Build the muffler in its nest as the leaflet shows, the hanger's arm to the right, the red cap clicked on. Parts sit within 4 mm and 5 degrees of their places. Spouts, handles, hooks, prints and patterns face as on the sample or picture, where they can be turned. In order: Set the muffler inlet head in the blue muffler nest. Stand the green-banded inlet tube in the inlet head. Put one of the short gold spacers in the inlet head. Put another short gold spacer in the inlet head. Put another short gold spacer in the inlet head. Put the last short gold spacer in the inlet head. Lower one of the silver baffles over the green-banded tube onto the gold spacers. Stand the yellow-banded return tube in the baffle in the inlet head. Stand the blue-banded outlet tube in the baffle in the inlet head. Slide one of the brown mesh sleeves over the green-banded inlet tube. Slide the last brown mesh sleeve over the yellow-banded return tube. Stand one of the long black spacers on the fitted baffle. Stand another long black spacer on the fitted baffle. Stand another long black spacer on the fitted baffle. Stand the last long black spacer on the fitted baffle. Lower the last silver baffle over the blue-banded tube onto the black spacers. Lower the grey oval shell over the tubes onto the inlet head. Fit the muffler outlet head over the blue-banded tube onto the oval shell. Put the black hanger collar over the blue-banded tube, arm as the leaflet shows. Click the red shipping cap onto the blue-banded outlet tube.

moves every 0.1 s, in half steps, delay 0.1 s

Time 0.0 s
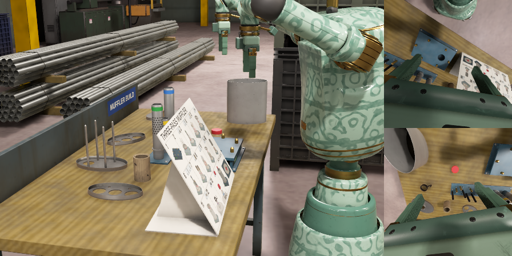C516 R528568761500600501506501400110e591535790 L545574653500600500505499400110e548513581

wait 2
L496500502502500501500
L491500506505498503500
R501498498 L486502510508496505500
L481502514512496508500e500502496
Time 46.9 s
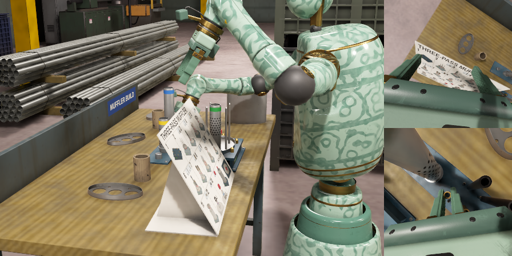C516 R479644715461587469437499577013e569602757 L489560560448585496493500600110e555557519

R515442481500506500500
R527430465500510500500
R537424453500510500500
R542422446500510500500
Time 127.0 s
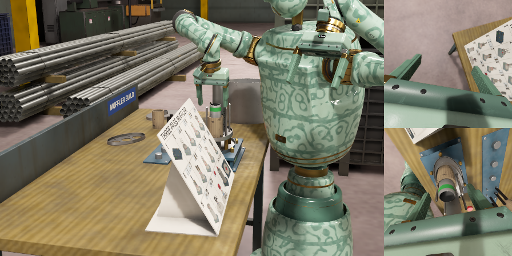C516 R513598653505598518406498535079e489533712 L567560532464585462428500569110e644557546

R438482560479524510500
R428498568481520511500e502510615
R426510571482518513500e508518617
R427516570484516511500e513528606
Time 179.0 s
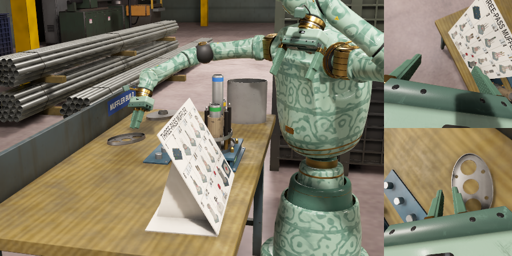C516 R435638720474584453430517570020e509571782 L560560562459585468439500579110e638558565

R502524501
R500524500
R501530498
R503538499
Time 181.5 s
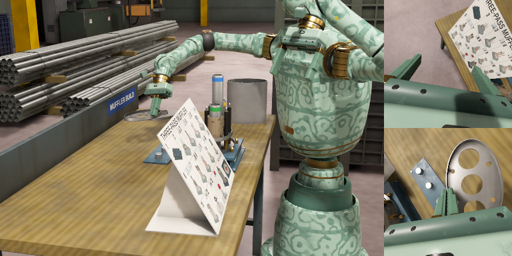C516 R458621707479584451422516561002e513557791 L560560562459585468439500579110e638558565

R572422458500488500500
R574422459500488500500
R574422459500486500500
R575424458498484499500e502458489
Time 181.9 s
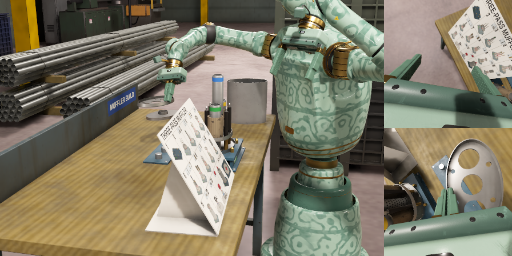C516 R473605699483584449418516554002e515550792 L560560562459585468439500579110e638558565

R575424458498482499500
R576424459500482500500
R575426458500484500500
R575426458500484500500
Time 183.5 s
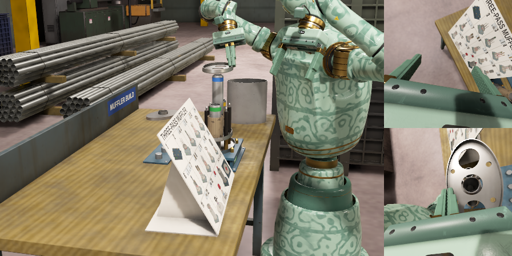C516 R531569667507585447403517515002e515526768 L560560562459585468439500579110e638558565

hold
R499510502498498499500
R499520502
R499524502
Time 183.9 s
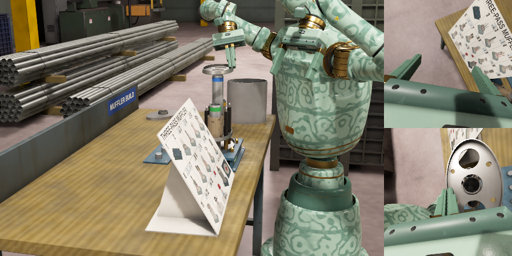C516 R531571667508584446403518514002e515526768 L560560562459585468439500579110e638558565

R501522503
R502526501
R502534501
R502550501
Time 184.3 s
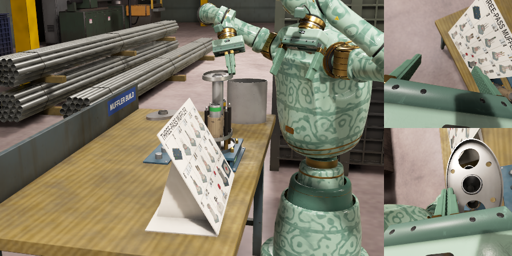C516 R531576667508584446403518514002e513529768 L560560562459585468439500579110e638558565

R502560501
R502566501
R502564501e490522494
R501552503e493516496
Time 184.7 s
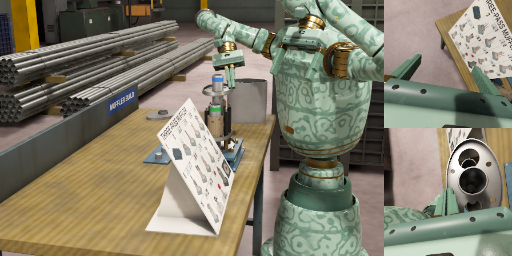C516 R531590667508584446403518514002e511534767 L560560562459585468439500579110e638558565

R501536503
R502526501
R502522501
R502522501
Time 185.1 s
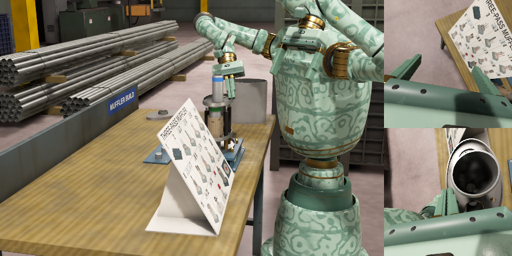C516 R531598667508584446403518514002e509538766 L560560562459585468439500579110e638558565

R500522500
R500520500
R502516501
R502510501
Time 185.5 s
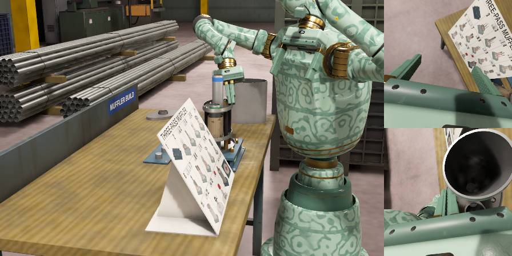C516 R531603667508584446403518514002e508540765 L560560562459585468439500579110e638558565

hold
hold
R500500500500500500510
R500500500500500500508
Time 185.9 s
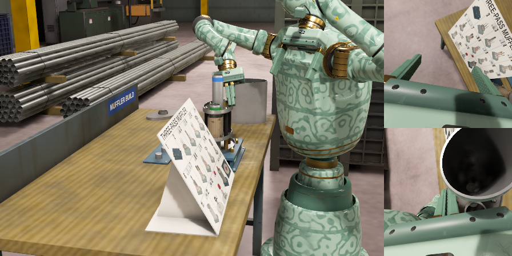C516 R531604667508584446403518514003e508541765 L560560562459585468439500579110e638558565

hold
hold
R501496503
R500482512
R498466522500498500500
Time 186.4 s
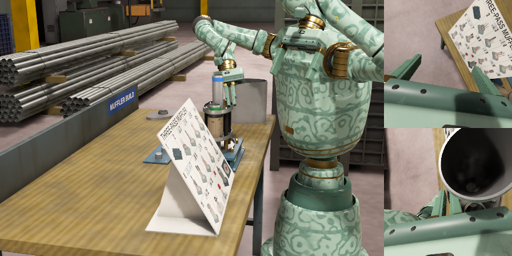C516 R531604667508584446403518514009e508541765 L560560562459585468439500579110e638558565

R497458534499492502500
R501456543501482503500
R501456565502466504500
R504458586502450504500
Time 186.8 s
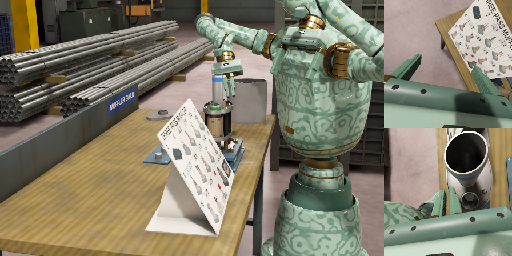C516 R530596674510584447402517508009e511539774 L560560562459585468439500579110e638558565

R506462599500442504500
R507468604498438506500
R508474610500438507500e538516574
R507478611500438504500e541512569
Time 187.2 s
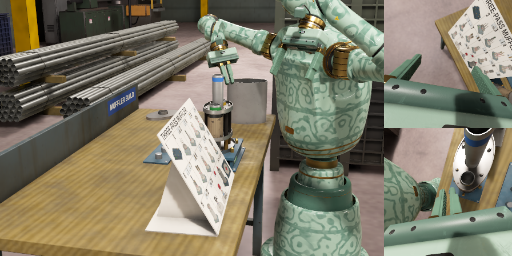C516 R531588694526585454406512470009e517542792 L560560562459585468439500579110e638558565

R507482611500438504500e539514558
R506484613498438506500e541514555
R505488610497440505500
R504494612497440505500
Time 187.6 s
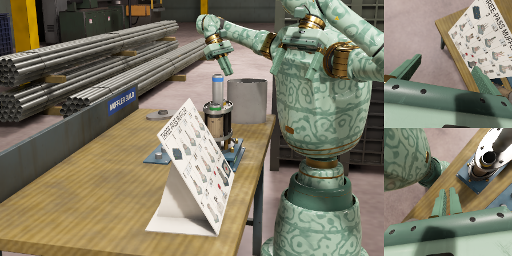C516 R532584717540586467428507431009e526545806 L560560562459585468439500579110e638558565

R503506614498438503500
R503520611498438503500
R503532606496440502500
R503542599496442502500
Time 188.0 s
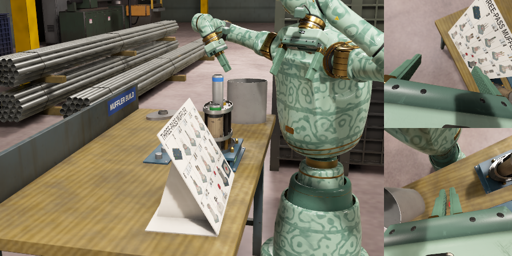C516 R533585741548586484464502407009e535551816 L560560562459585468439500579110e638558565

R502542575499452502500
R501534546500464500500
R500520522502480501500
R500508507502492501500
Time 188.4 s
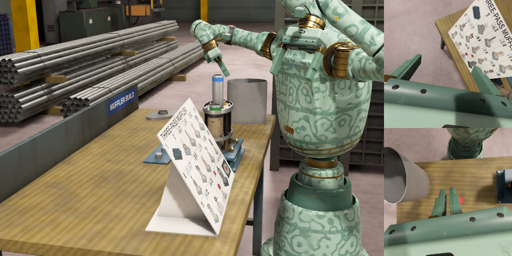C516 R533593757550586498497499400009e541556821 L560560562459585468439500579110e638558565

hold
hold
B499500499
B495497489
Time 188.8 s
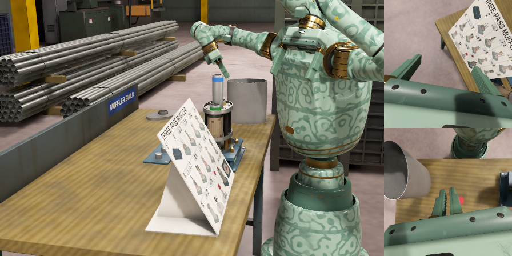C516 R533594758550587500501500400009e541556821 L560560562459585468439500579110e638558565

B488493472
B480489455
B476486446
B476486447
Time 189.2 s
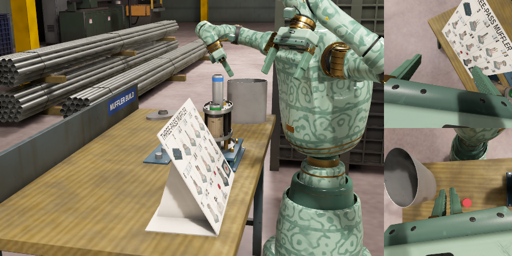C516 R540594768550587497494500400009e553556831 L553560571457585471445500583110e631558568

B481489458
B489494476
hold
hold
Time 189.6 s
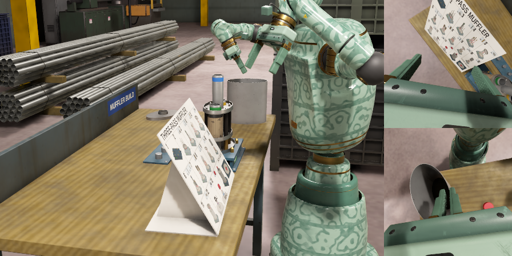C516 R555594786549587490481499402009e575556846 L544560589453585476455501589110e620558576

hold
hold
hold
hold
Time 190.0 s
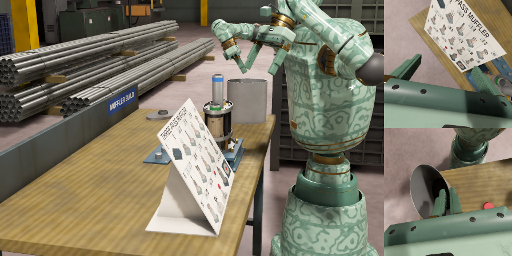C516 R555594785549587490481500402009e575556846 L543560588454585476455500589110e620558576

R498496499500500500515
R496482495
R489468491
R480470483
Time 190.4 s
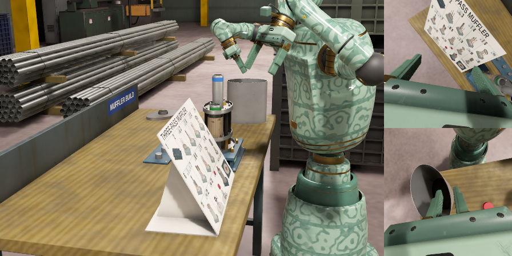C516 R554592785549587490481500402024e574555845 L543560588454585476455500589110e620558576

R472480477
R475500479
R481520485
R498534499
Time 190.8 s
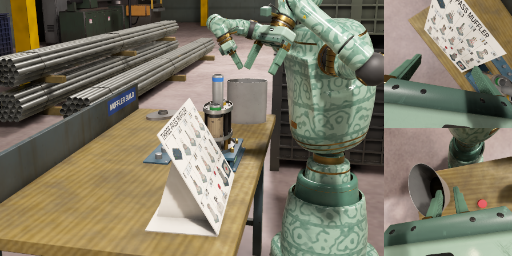C516 R549589781549587491481500402024e568551842 L543560588454585476455500589110e620558576

R514538511
R530538524
R537536528
R526540519
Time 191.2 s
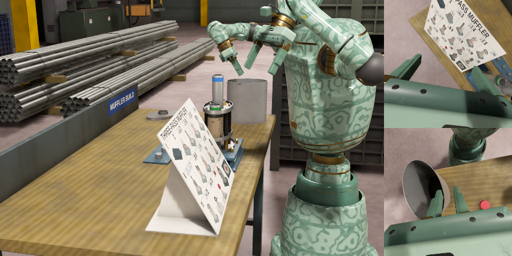C516 R551596783549587490481500402024e571555844 L543560588454585476455500589110e620558576

R510548506
R502552501
R500548500
R502538501
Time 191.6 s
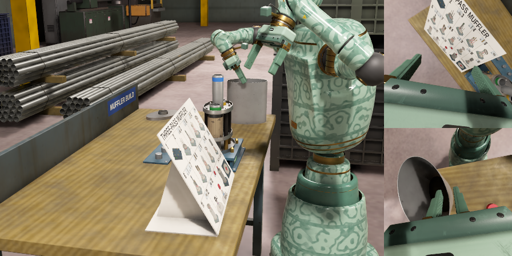C516 R555606785549587490481500402024e575559846 L543560588454585476455500589110e620558576

R502528501
R500514500
hold
hold
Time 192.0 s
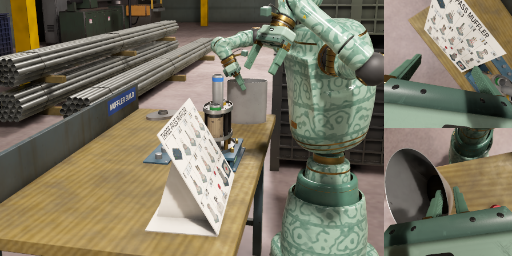C516 R555613785549587491481500402024e574560846 L543560588454585476455500589110e620558576

hold
R500500500500500500476
hold
hold
hold
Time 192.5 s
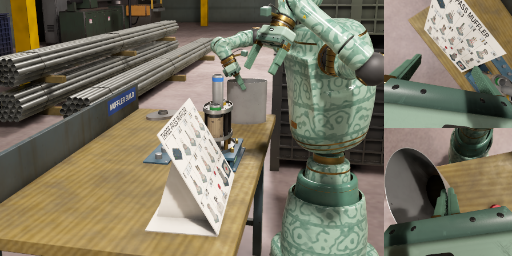C516 R554613785549587490481500402004e574560846 L543560588454585476455500589110e620558576

R502490501502502501500
R501472498
R497452486500510500500
R487434465501522498500
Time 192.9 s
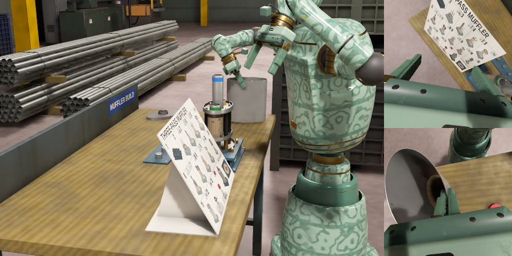C516 R554610785548587489480499402004e575560846 L543560588454585476455500589110e620558576

R478426445501530498500
R470424431502532501500e455464478
R468426425503534499500e451460469
R467424422503534499500e448460467
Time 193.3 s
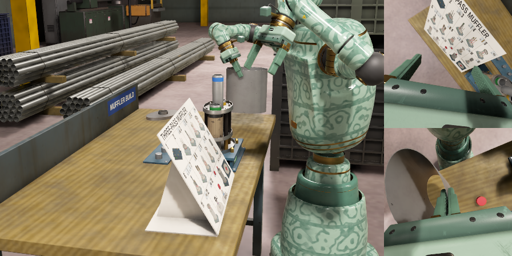C516 R549595772544587478458498409004e569555843 L543560588454585476455500589110e620557576

R468426420501534498500e450460463
R466426419500536500500e454458461
R468428420502536501500
R468426420503534499500
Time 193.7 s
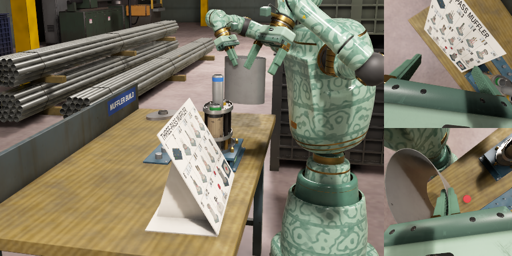C516 R542580755537587467436498424004e559547836 L543560588454585476455500589110e620558576

R465426418501536498500
R465426418501538498500
R466426419500538500500
R466424419500538500500e471450441
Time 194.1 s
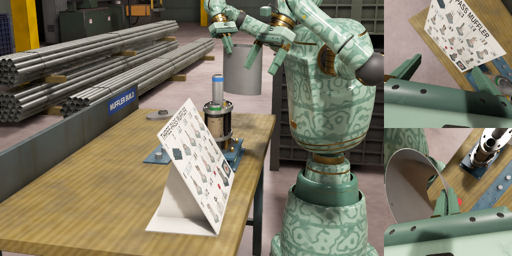C516 R535565738527587458417499444004e550539826 L543560588454585476455501589110e620558576

R465426418500538500500e476446437
R464428420501538498500e480448435
R464430420499538497500e483450430
R463432417498538499500e488450426
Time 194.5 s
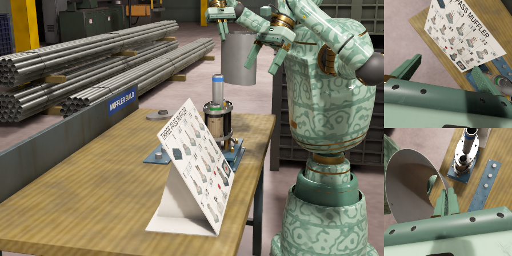C516 R528550721514587452405499470004e545528813 L543560588454585476455501589110e620557576

R461434416500536500500e492450419
R461436416500534500500e494452413
R459442412500536500500e498456406
R457450408498536499500e502464401
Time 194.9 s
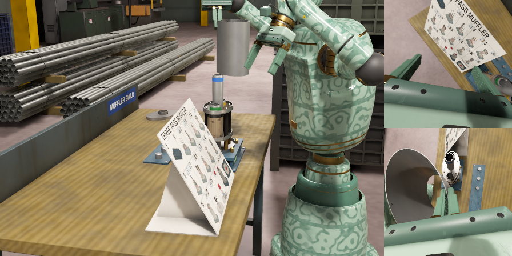C516 R519537703501587450400499496004e543518796 L543560588454585476455500589110e620558576

R457466411497534501500e502474404
R460488418497532501500e500486415
R466518431500528500500e497500431
R471550441498526499500e487514449
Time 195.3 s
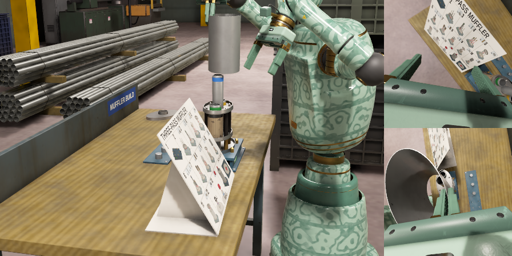C516 R511533684488586451402499521004e543512776 L543560588454585476455500589110e620557576

R477574454498522499500
R484590469499516497500
R493584481501510498500
R498564492501506498500
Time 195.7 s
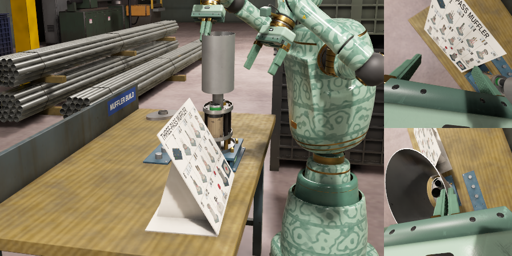C516 R506550675481586453406499535004e540516769 L543560588454585476455500589110e620558576

R501536498
R501516503
hold
hold
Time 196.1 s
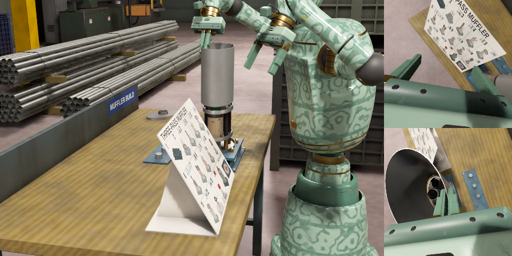C516 R506558674480587454407498537004e538520769 L543560588454585476455500589110e620558576

R503494499497500498500
hold
hold
R505506503498502496500
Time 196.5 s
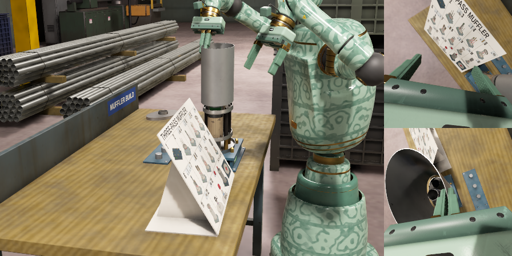C516 R506558674480586453407499537004e537520769 L543560588454585476455500589110e620558576

R507516504498506496500
R505520503
R504520500
R503530499
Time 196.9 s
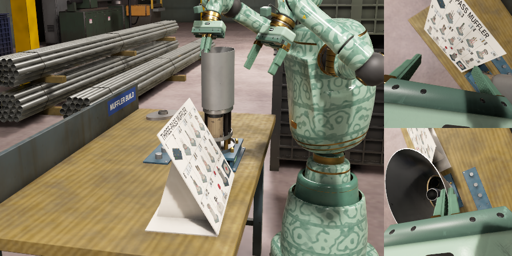C516 R506562674480586454408500539004e537521770 L543560588454585476455500589110e620558576

R503542502
R503552502
R503560502
R503564502
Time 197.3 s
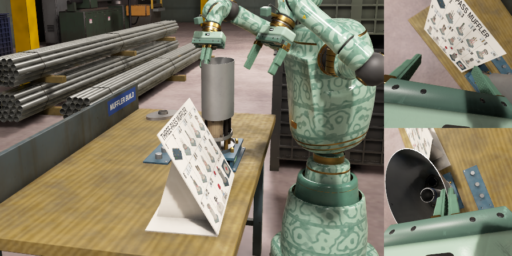C516 R506572674479586453408500540004e534525771 L543560588454585476455500589110e620558576

R503560502
R503544502
R503532502
R503522502
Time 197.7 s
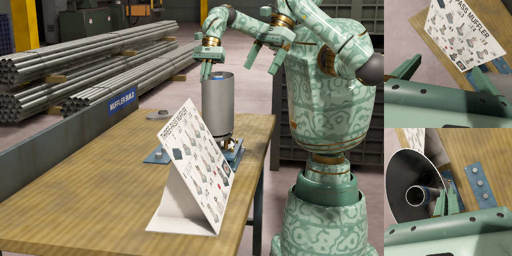C516 R506584674480586454408500539004e531531771 L543560588454585476455500589110e620558576

R503522502
R503534502
R502546501
R502540501
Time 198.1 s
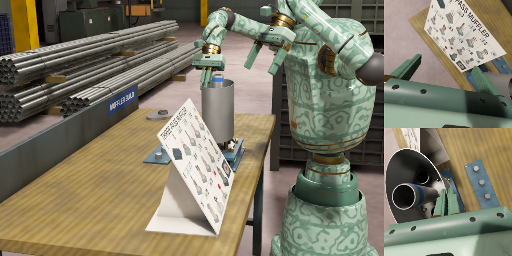C516 R506592674480586453408500540004e530534771 L543560588454585476455500589110e620558576

R504528500e496508495
R504518500e498506499
R503514502
R503506502
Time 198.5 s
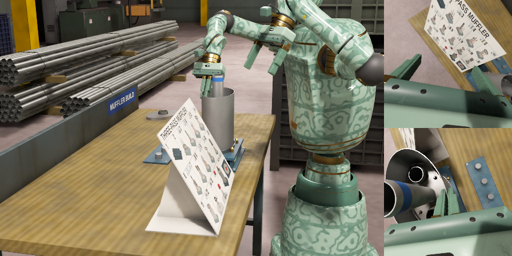C516 R506599674480586454408500539004e529537770 L543560588454585476455500589110e620558576

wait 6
R503494502
hold
hold
hold
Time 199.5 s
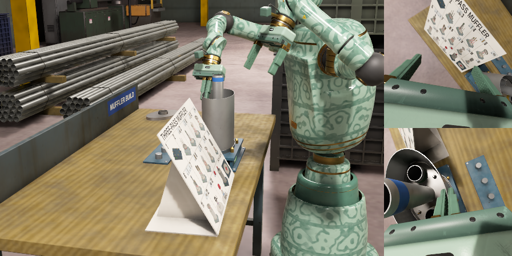C516 R506600674480586454408500539004e529537770 L543560588454585476455500589110e620558576

R503498499500500500510
hold
hold
hold
R502490501
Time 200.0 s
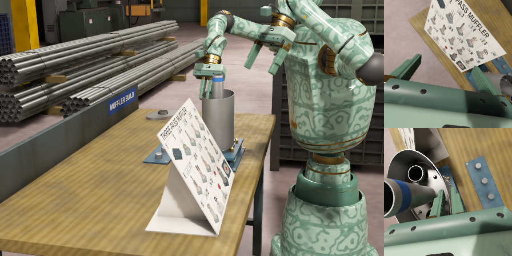C516 R506599674479586454408499539014e529537770 L543560588454585476455500589110e620557576

R502468501
R500448500
R502438501
R497448512501504498500
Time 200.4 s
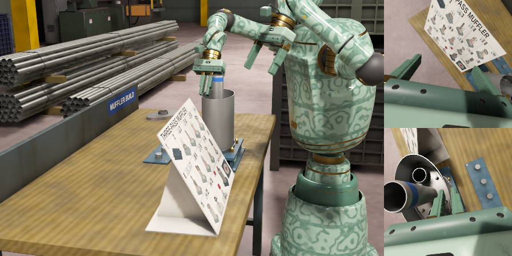C516 R506594674480586454408500539014e530535771 L543560588454585476455500589110e620558576

R490472534501512498500
R481498559504518498500
R474516585506520499500
R469524601506520499500
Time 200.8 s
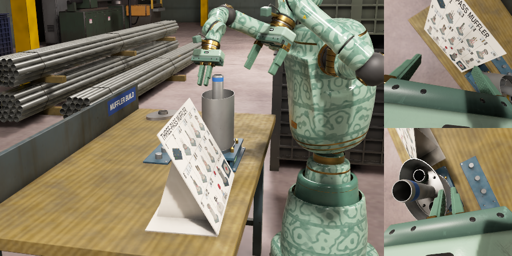C516 R504587681477587456411500546014e532531776 L543560588454585477455500589110e620558576

R468528605505520496500
R467530603505520496500
R469532601504520498500e516506567
R469532601504518498500
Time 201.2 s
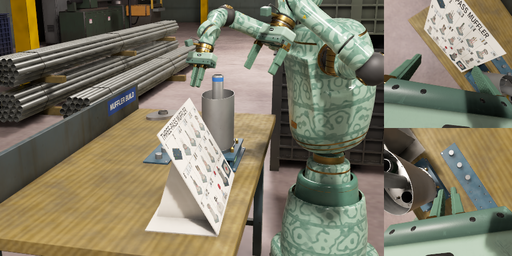C516 R497593703473589463419500559014e533532792 L543560588454585477455500589110e620558576

R469530604505518496500
R469532604505518496500
R469532604504518498500
R469532601504516498500
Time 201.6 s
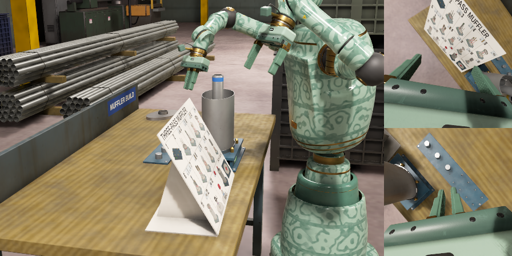C516 R490600725470590469428500569014e537536806 L543560588454585477455500589110e620558576

R469532601504516498500
R467532603504518498500
R469530604504518498500e525518542
R469532604502518497500e524516537
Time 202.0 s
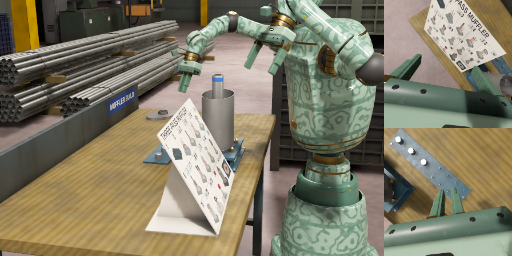C516 R483607746469591475437500578014e542541818 L543560588454585477455500589110e620558576

R469532601502520497500
R469534601505522496500
R469534601505524496500e516536527
R467532603503524495500e514534523
